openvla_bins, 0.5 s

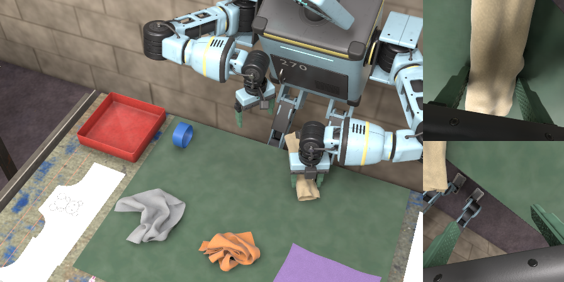R 137 -77 1639, 5 65 76, -88 38 -27, 100. L 288 127 1585, 5 65 76, 100 -3 -4, 64. Base. Camera 2158, -3 -66 -75

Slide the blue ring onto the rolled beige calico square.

47 125 122 125 90 84 233 128 128 128 128 128 128 149 128 128 128
